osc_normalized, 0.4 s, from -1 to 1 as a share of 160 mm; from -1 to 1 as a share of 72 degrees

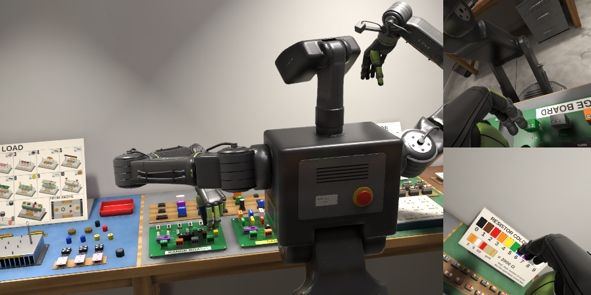R 424 -284 469, 0 0 -100, 100 0 0, 96, tips 15 -12 123, 21 106 124, 4 106 125, -13 107 122, -28 104 102. L 343 268 62, -1 1 -100, 92 39 -1, 20, tips 15 -29 125, 24 -64 126, 6 -64 125, -10 -41 62, -22 -40 57. Base. Camera -997 371 753, 94 -11 -31, -13 -99 -5

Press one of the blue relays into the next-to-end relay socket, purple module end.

[0.002, 0.003, 0.000, 0.000, 0.000, 0.000, -1.00, 0.000, 0.000, 0.000, 0.000, 0.000, 0.000, 0.000, 0.000, 0.000, 0.000, 0.000, 0.000, 0.000, 0.000, 0.000, 0.273, 0.001, 0.004, -0.008, -0.002, 0.478, 0.60, 0.000, 0.000, 0.000, 0.000, 0.000, 0.000, 0.000, 0.000, 0.000, 0.000, 0.002, 0.013, -0.003, 0.001, 0.008, 0.000, 0.000, 0.000]
